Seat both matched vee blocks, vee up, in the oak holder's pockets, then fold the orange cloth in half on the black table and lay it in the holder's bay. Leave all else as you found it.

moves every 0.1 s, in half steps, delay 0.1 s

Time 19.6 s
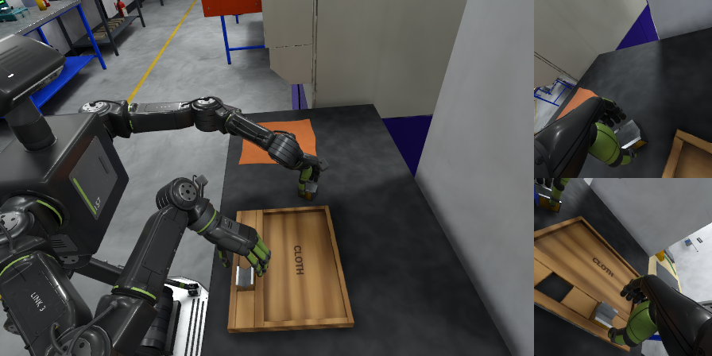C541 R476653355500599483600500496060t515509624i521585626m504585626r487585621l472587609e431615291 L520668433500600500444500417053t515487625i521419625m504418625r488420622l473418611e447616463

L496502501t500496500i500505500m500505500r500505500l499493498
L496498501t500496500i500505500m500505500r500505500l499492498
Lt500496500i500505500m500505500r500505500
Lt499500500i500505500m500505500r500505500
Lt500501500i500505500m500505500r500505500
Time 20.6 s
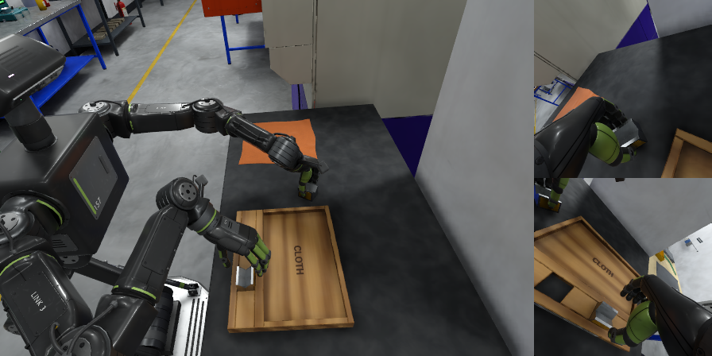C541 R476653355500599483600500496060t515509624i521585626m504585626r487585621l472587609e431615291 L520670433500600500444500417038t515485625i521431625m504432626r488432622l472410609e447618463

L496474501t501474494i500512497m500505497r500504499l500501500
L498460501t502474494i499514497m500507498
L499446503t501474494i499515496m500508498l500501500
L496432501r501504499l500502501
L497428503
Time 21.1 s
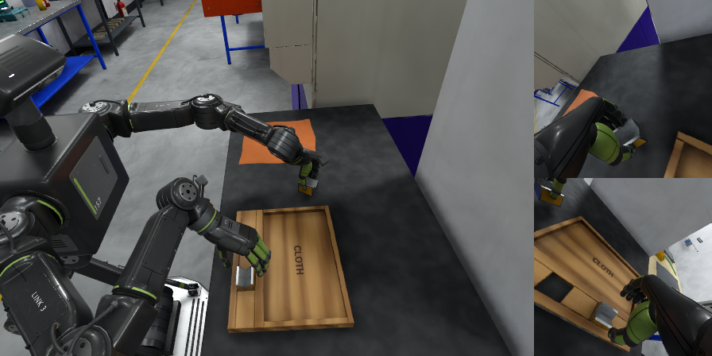C541 R476653355499599483600500496060t515509624i521585626m504585626r487585621l472587609e431614291 L520662433500600500444500417035t516481624i521432626m504432625r487433622l472411609e447614463

L498440501
L496458501r500504499l501499500
L496476501
hold
hold
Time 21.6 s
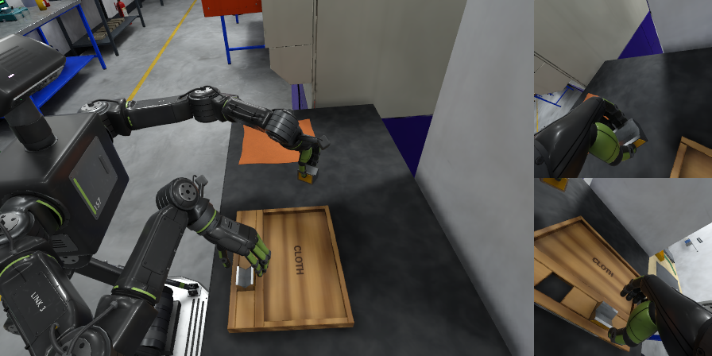C541 R476653355500599483600500496060t515509624i521585626m504585626r487585621l472587609e431614291 L520651433500600500444500417035t516481624i521432626m504432625r487433622l473412610e447608463

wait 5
R495494478504500501500 L485494492500508500500t499474493
R494492452508500500500 L473494479502516499500e500496513
R489490422510500499500 L462494464501522497500e496496520
R487490404513500500500 L454492451503528497500e495498518
R487490397515500500500 L446494448504532499500e498502513
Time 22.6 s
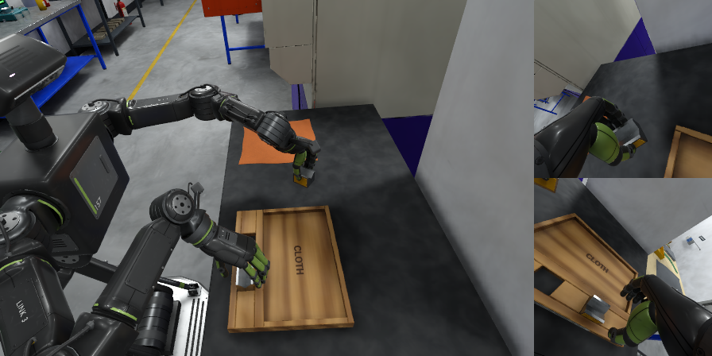C541 R475652346500599488600500496060t515509624i521585626m504585626r487585621l472587609e421615282 L515651429501600501436501423034t515481624i521432626m504432626r487433622l473412610e447608466

R491488404514500498500 L447492445504534499500e497498511
R494492425512500498500 L448496447504534499500e498500507
R494494447508500500500 L446498448504534499500e500502500
R496494474 L446496448502534499500e501498496
L446492446502536499500e501498496
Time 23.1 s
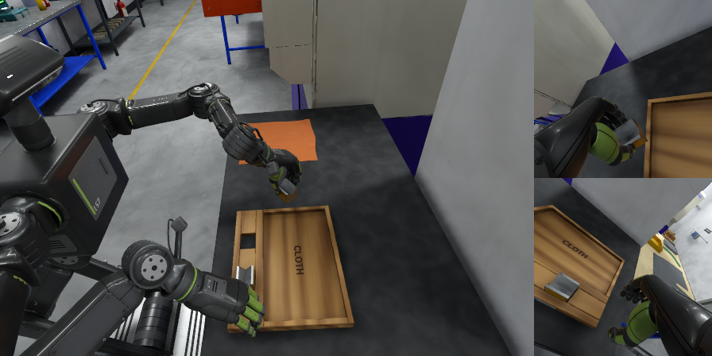C541 R473651323500600500600500496060t515509624i521585626m504585626r487585621l472587609e397613269 L502651414504600504416505446034t515481624i521432626m504432626r487433622l473412610e447608469

L446494446504536499500e501496491
L446494446504534499500e502494487
L446496446504534499500e503498482
R496498501 L446496446503534497500e503500482
L446496446501534497500e502496480
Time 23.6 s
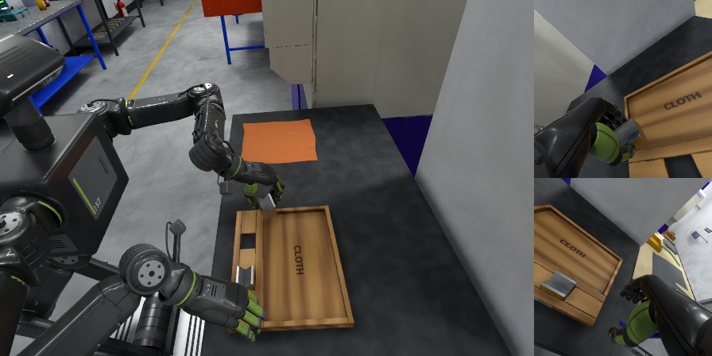C541 R473650322500600500600500496060t515509624i521585626m504585626r487585621l472587609e396613269 L488651399506600506403508477034t515481624i521432626m504432626r487433622l473412610e447608466

L449498449502534499500e502498480
L458506459502528499500e502504480
L470516471502520499500e502510487
L481530485502512499500e501514491
L489530493e501516491
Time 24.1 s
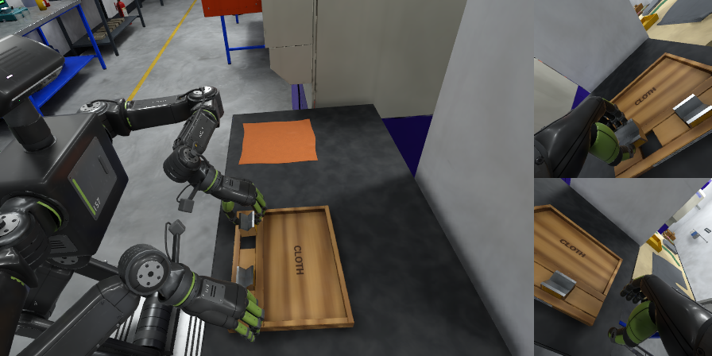C541 R473650322500600500600500496060t515509624i521585626m504585626r487585621l472587609e396613269 L476653386510599506400509504034t515481624i521432625m504432626r487433622l473412610e448609462

L496518499e501512496
Le500502500
hold
hold
hold
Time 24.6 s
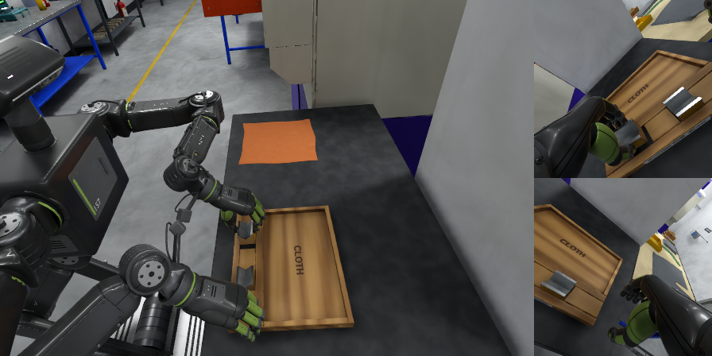C541 R473650322500600500600500496060t515509624i521585626m504585626r487585621l472587609e396613269 L475658385510599506401510506034t515481624i521432625m504432626r487433622l473412610e448611461

hold
L499494503
R497498505
L499494503
hold
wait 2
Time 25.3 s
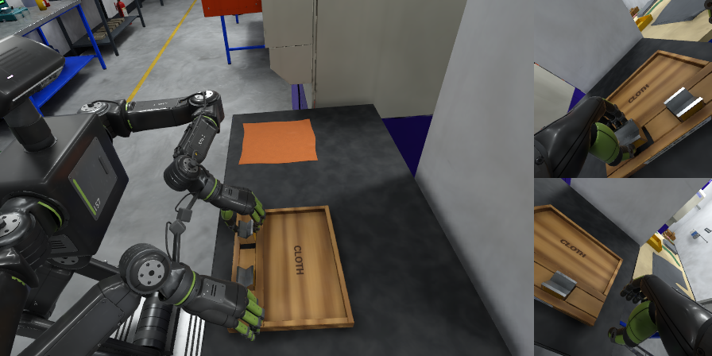C541 R473650323500600500600500496060t515509624i521585626m504585626r487585621l472587609e396613269 L475658385510599506401510506034t515481624i521432625m504432626r487433622l473412610e448611461

L496500501500498500500
L498504501502496499500t499475494i500516495m501508497r501505499
L498508501502496499500
L498508501502496499500
L496508501502496499500
L496506501
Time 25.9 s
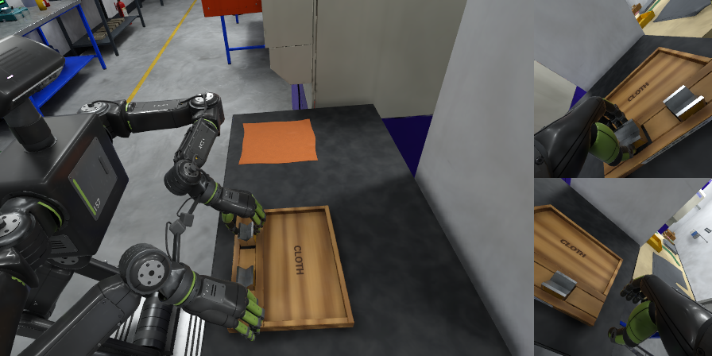C541 R473650323500600500600500496060t515509624i521585626m504585626r487585621l472587609e396613269 L476660385510599508401510503035t515482625i521433625m505432625r488433622l473412610e448612460

L496502499
L495498497
L492498496
L492498496498500501500
L496502499493500504500
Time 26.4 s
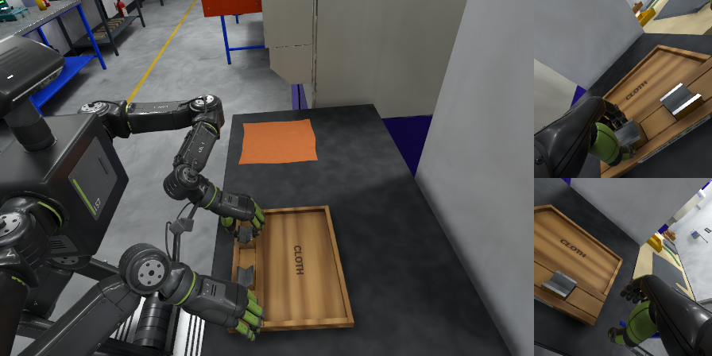C541 R473650323500600500600500496060t515509624i521585626m504585626r487585621l472587609e396613269 L475662384510599508401510502035t514482625i521433625m505432625r488433622l473412610e448613458

L499506504490500507500
L502508508488502510500
L502506508486502510500
L502504508488500508500t501474494i499514496
L502504508491500505500
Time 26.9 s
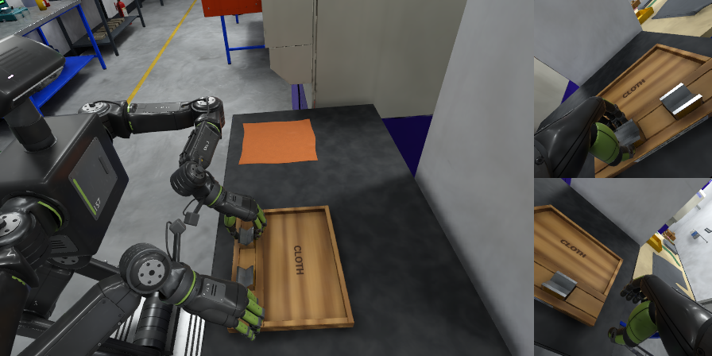C541 R473650323500600500600500496060t515509624i521585626m504585626r487585621l472587609e396613269 L475665385503600500400503502035t514482625i521433625m505432625r488433622l473413610e447617463

hold
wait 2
L499502503500500500500t500480496i500511497m500506498r500504499
Lt500493499i500504499m500502499r500501500l500499500
L497500503t500501500i500499500m500499500r500499500
Lt500503500i500497500m500497500r500497500l500497499
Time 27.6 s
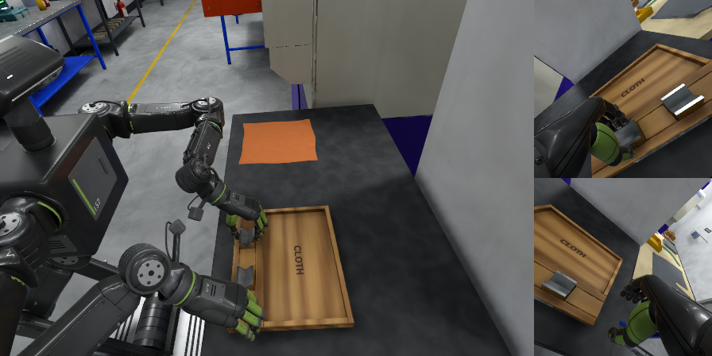C541 R473650323500600500600500496060t515509624i521585626m504585626r487585621l472587609e396613269 L476666385501600496400501502035t515483625i521432625m505432625r488433622l473412610e447618465

Lt500505500i500495500m500495500r500495500l500495498
Lt500512500i500483500m500483500r500482499l500490496
Lt500508500i500486500m500486500r500485499
Lt500503500l500497499
Lt500498500l500503501
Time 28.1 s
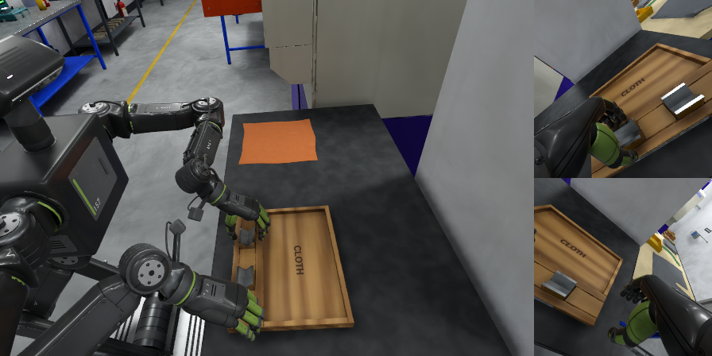C541 R473650323500600500600500496060t515509624i521585626m504585626r487585621l472587609e396613269 L476666386501600496400501501061t515493625i521417626m505417626r488417622l473403606e447618465

Ll500506503
Ll500507503
Ll500506502
Ll499503501
L499496503
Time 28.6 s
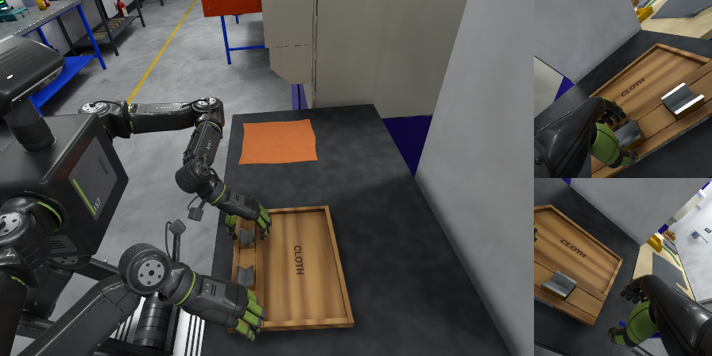C541 R473650323500600500600500496060t515509624i521585626m504585626r487585621l472587609e396613269 L476666386501600496400501501061t515491625i521415625m504415625r488415621l473410609e447618465

L499494503l500501500
L498482501
L498468501l501502500e502474499
L496458501e502468499
L497454503e501474497
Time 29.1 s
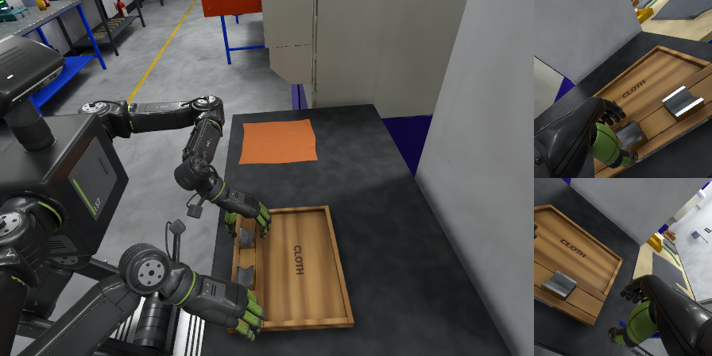C541 R473650323500600500600500496060t515509624i521585626m504585626r487585621l472587609e396613269 L476663386501600496400501502061t515491625i521415625m504415625r488415621l472413609e447616465

L497458503
L499464503
L498476501
hold
hold
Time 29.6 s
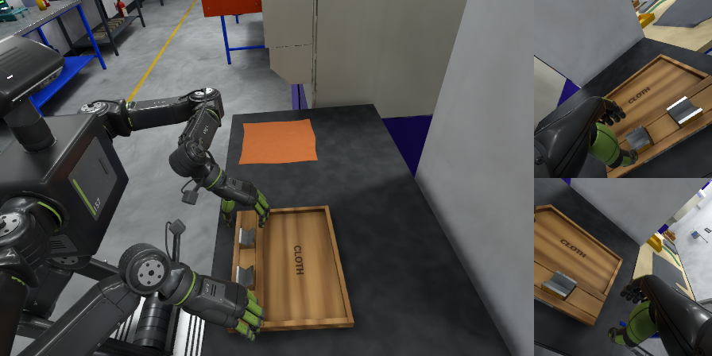C541 R473650323500600500600500496060t515509624i521585626m504585626r487585621l472587609e396613269 L476653386501600496400501501061t515491625i521415625m504415625r488415621l473414609e447611465

hold
B500504502
B498514508
R497496505500500500500 B497528517
B495542525
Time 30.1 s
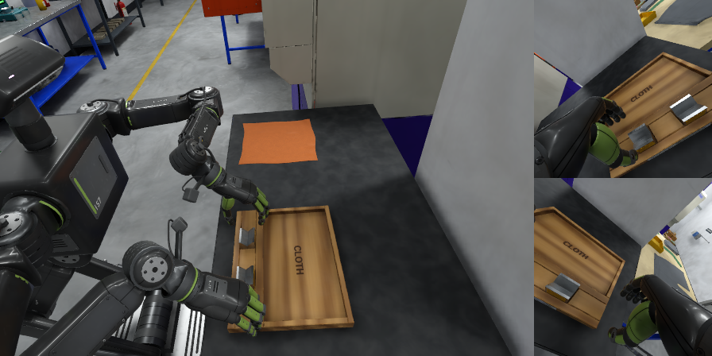C541 R474651327500600500600500498060t515509624i521585626m504585626r487585621l472587609e397613271 L475653390501600497400501500061t515491625i521415625m505415625r488415621l473414609e446611468

B493552531
B492558534
B493559535
B493554532
B494545528
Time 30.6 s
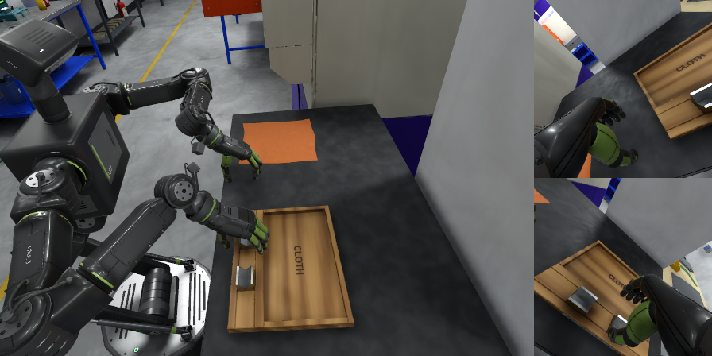C541 R475650372500600500599500510060t515509624i521585626m504585626r487585621l472587609e406613303 L470653434502600496401501488061t515491625i521415625m505415625r488415621l473414609e433611505

B496533521
B498519512
hold
hold
hold
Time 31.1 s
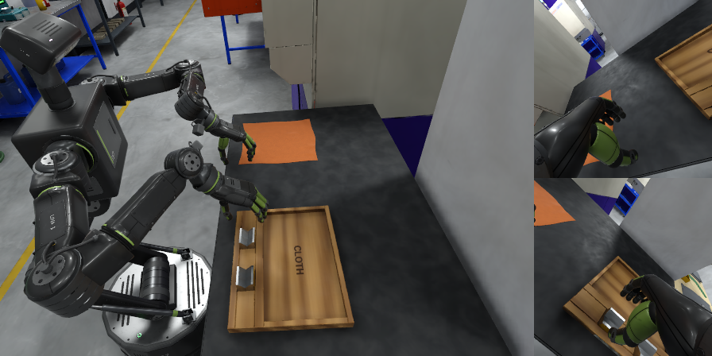C541 R475650389500600500599500515060t515509624i521585626m504585626r487585621l472587609e409613321 L466653452502600496401501483061t515491625i521415625m505415625r488415621l473414609e423611524

hold
hold
hold
hold
hold
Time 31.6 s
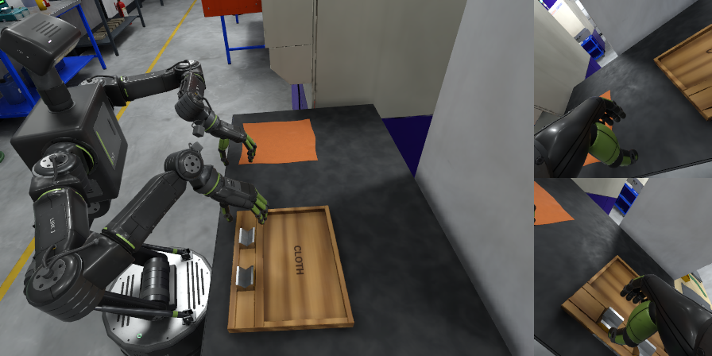C541 R475650389500600500599500515060t515509624i521585626m504585626r487585621l472587609e409613321 L466653451502600496401501483061t515491625i521415625m505415625r488415621l473414609e423611524

hold
hold
Lm499501500
Lt500504500i498495501m499510498r500505499
Lt500512500i496487500m500530482r500525491l502515500
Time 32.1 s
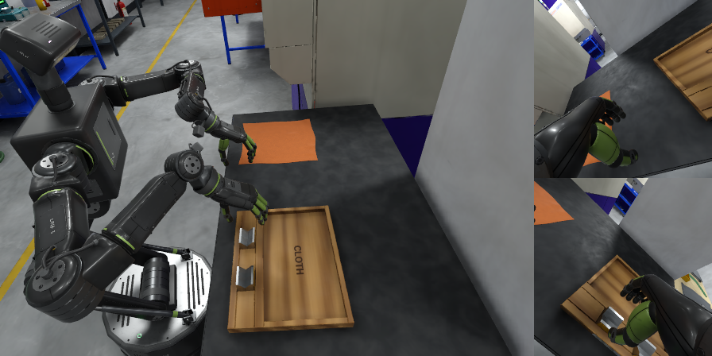C541 R475650388500600500599500515060t515509624i521585626m504585626r487585621l472587609e409613321 L466653451502600496401501483061t515491625i521415625m504416625r488415621l473414609e423611524

Lt500518499i495482499m502537464r501539472l505536489
Lt500517498i496485497m502526458r502535455l506545465
Lm502512472r502519457l503529455
Li499497499r500504477l501510467
Lm500501493r501501495l500500484
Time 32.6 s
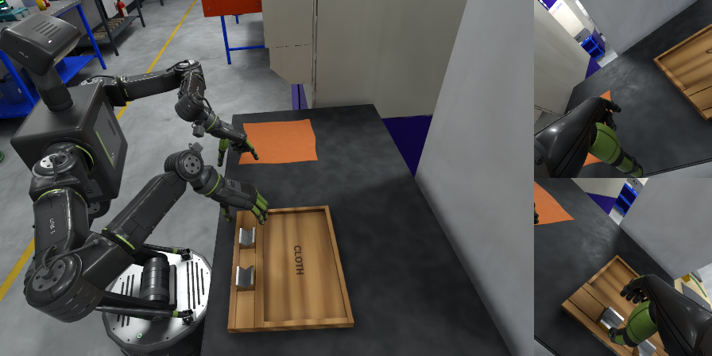C541 R475650388500600500599500515060t515509624i521585626m504585626r487585621l472587609e409613321 L466653451502600496401501483072t515512623i516395623m506456580r490460572l478462570e423611524

Lm500500495r500500498l501500497
Ll501500498
Lr500500498l501500498
Lr500500498
Ri500501500
Rt500496501i499505501m500491498r500495499l500499500
Rt500488501i497513500m501473483r501477491l502484500
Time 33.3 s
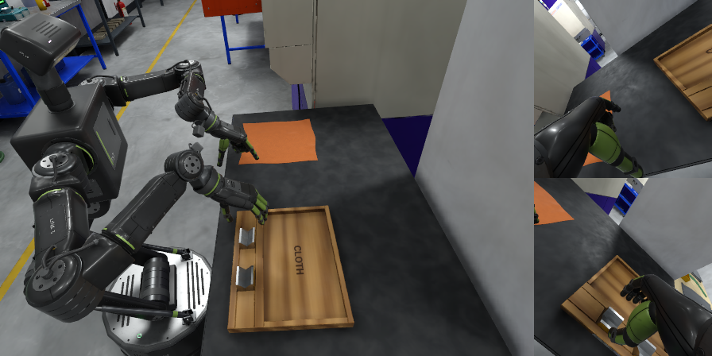C541 R475650388500600500599500515060t515509624i521585626m504585626r487585621l472587609e409613321 L466653451502600496401501483072t515513623i515394623m506457574r490460567l479461560e423611524

Rt500482499i495517498m502464464r502458469l505464489
Rt500484498i495515497m502471455r502463453l507455465
Ri497508498r502481460l504471453
Ri499503499r501496479
Rm500500495l500501484
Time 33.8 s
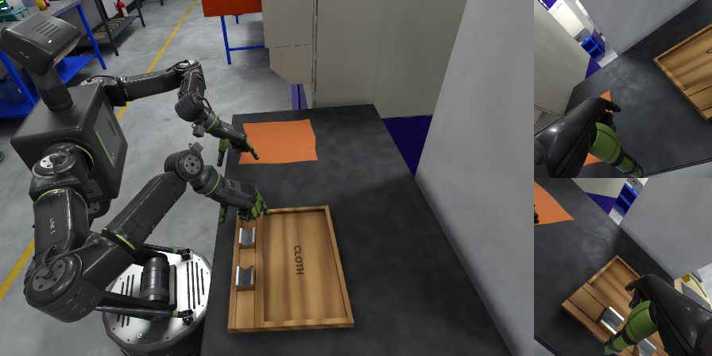C541 R475650388500600500599500515071t515489623i515606624m506544579r489540575l479538576e409613321 L466653451502600496401501483072t515513623i515394623m506457574r490460567l479461560e423611524

Rr500500498l500501497
Rr500500498l501500498
Rr500500498l500500499
Rr500500498
hold
Rr500501499
Rr500501499
R499498511t500510501i500489502 L501498510t500489502i499511502
R503500530t500511501 L506500527500502500500t500488502
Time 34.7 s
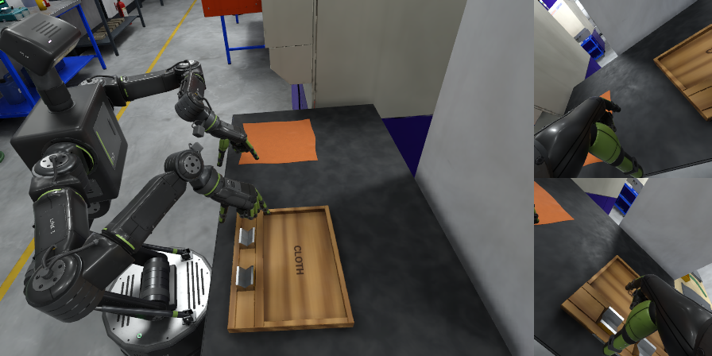C541 R475650388500600500599500515072t515488623i515606624m506544574r490540567l478539560e409613321 L466653451502600496401501483072t515513623i515394623m506457574r490460567l479461560e423611524

R508504554500502500500t500507501i500491501 L514504552t500493501i500509501
R513510576500504500500t500505500i500495500 L520508573500504500500t500497500i500505500
R517512589500504500500i500497501 L525508587501506502500t500498500
R519512597498504501500t500512501i500489501m500500498r500500498l501501498 L529508594501506502500t500497500i500502500
R518510599498506501500t500503500i500496500m500499500r500500499l501500500 L529508596500504500500t500501500i500502500e463500562
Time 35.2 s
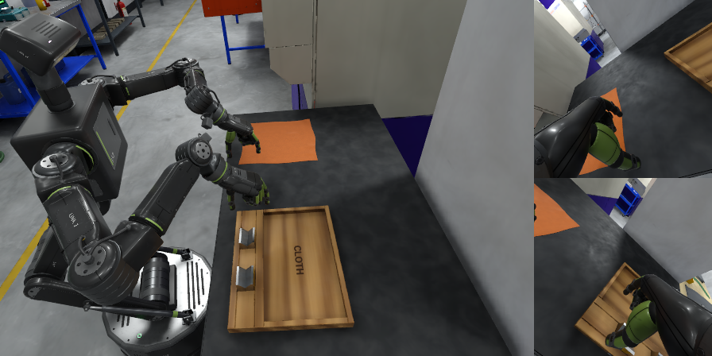C541 R478653403500600500599500513053t515500625i515593626m506544574r490540566l478539560e423615331 L471655465501600497401500486054t515501625i515407625m506457574r490460567l479461560e418613536

R518510599500506500500t501510501i501489500m500500498r500500498l500500498e571510587 L528510596502504499500t500492501i501510501m500500499r500500498l500499498
R516512600500504500500t500496499i500506499m500500501r500500501l500500501e563504587 L528508596503506501500t500498500i500503500m500499500r500500499l500500499e460506552
R519512601500504500500 L529508596t500489500i500510500m500500498r500500498l500500498e460514548
R518516599500504500500 L528514596501504502500t500502499i500494499m500500501r500500501l500500501e461514543
R518510599502504499500 L530506597502506499500
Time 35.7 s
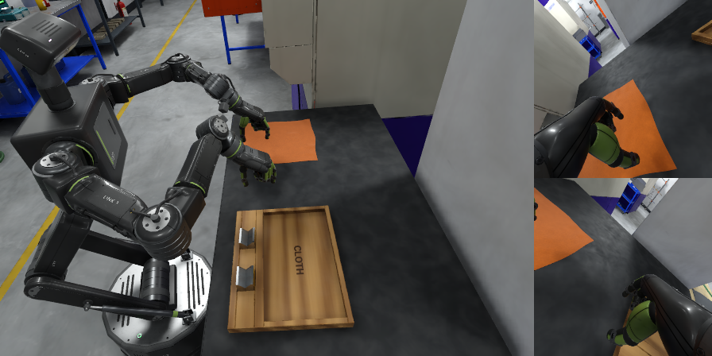C541 R484657430498600499600502508047t515505625i515589626m506544574r490540566l479539559e442618354 L479659491499600498400499490045t515495625i515415626m506456574r490460565l479461559e408614551

R518510599500506500500t500499500 L529508596502506499500i500492500m500500501r500500501
R518512599 L529510594500506500500
R518512599500504500500 L529508596501506502500
R517512597502504499500 L529510596503504501500
R519512595502504499500 L528510590502504499500e492502507
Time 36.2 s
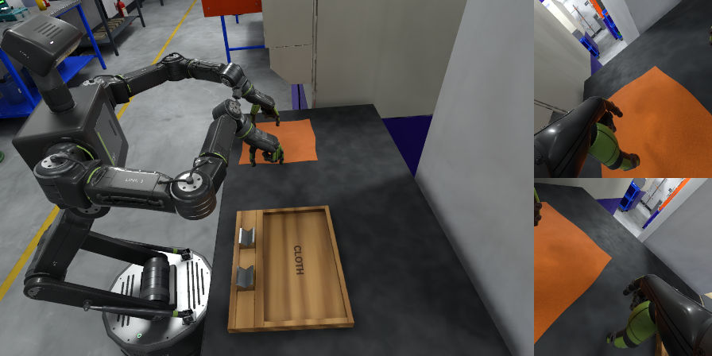C541 R490661457497600499600503504051t515502624i515592625m506544574r490540566l479539560e451619381 L487661517498600498400498496051t515498624i515408626m506456574r490460566l479461560e400616559

R516512587502504499500 L526508584502504499500e497500503
R515508575500504500500 L522504571502504499500
R511508555 L514506552
R506500534501502497500 L510498532502502499500
hold
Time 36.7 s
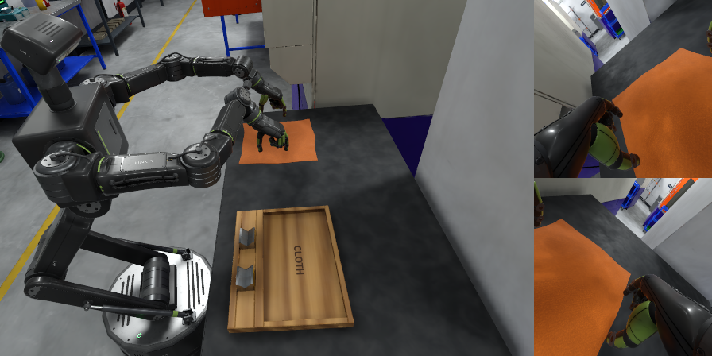C541 R494664479496600499600504501051t515502624i515592625m506544574r490540566l479539560e450619405 L494664538497600500400497499051t515498624i515408626m506456574r490460566l479461560e398617560

hold
R499498496
hold
hold
hold
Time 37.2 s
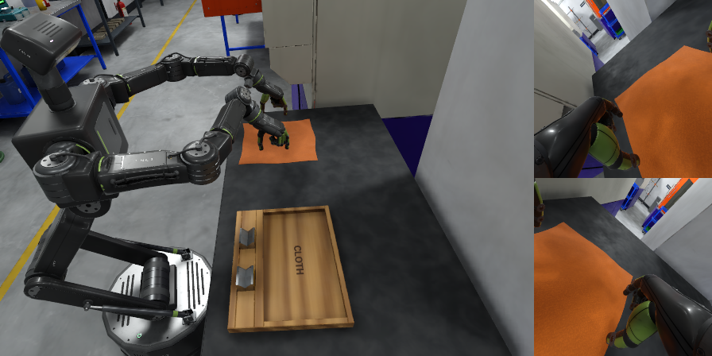C541 R495664481497600500600503500051t515502624i515592625m506544574r490540566l479539560e450619407 L495664540497600500400497500051t515498624i515408626m506456574r490460566l479461560e398617560

R501498496 L499498496
R500498494
hold
hold
hold
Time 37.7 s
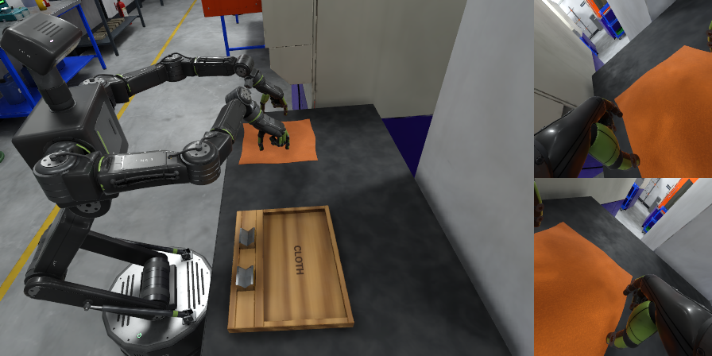C541 R495664481497600500600503500051t515502624i515592625m506544574r490540566l479539560e450619406 L495664540497600500400497500051t515498624i515408626m506456574r490460566l479461560e398617560

R499512496 L499512498
R502528493501500502500 L503528497
R503536491 L503538497
R504532492 L503534495499500503500
R501524496 L501528496
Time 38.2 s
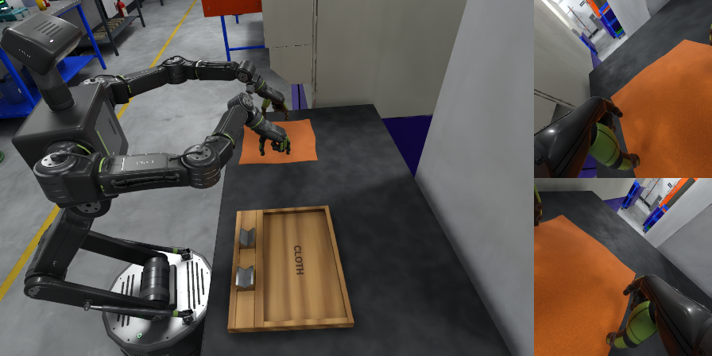C541 R496670480496600500600504500051t515502624i515592625m506544574r490540566l479539560e450621406 L496671540496600500400496500051t515498624i515408626m506456574r490460566l479461560e399619559

R499518496 L499518498500500500500
R497516497 L499516498
R497514497 L499514496
R499512496
R501512497
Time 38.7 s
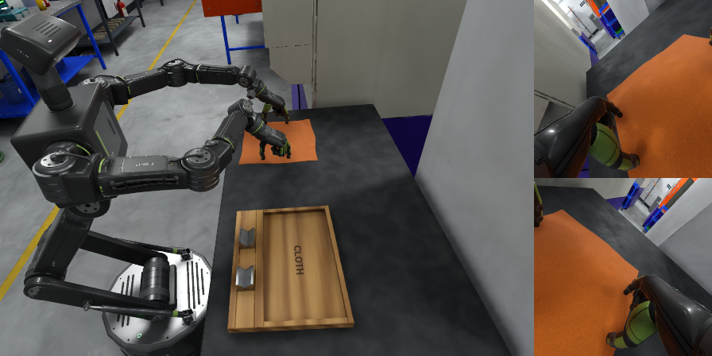C541 R496674480498600500600502500051t515502624i515593625m506544574r490540566l479539560e449624406 L496675539497600500400497500051t515498624i514408625m506456574r490460566l479461560e400622558

hold
Li501500500
Ri501499501 L497512499501500502500
R497508497499500496500 L496510499501500496500
R494506495499500490500 L496506499501500489500
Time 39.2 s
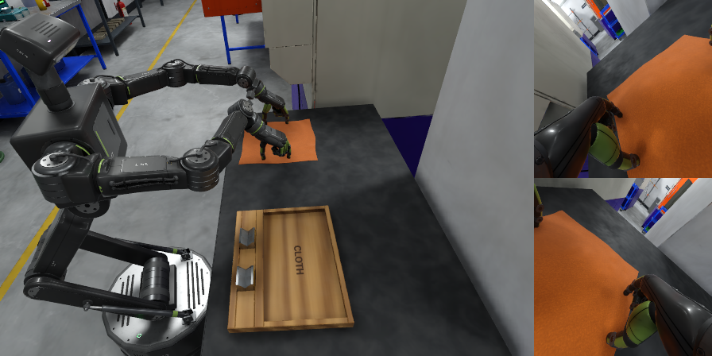C541 R496674480499600500600501500050t515502624i514591625m506544574r490540566l479539560e449624406 L496675539499600500400499500051t515498624i515409625m506456574r490460566l479461560e399622558

R497504497500502492500i501500500 L496506499501500491500
R497506497
L496508499
hold
Ri499501500 L496508499500500500500t501498501
R499508496499500504500 L498510501499500504500
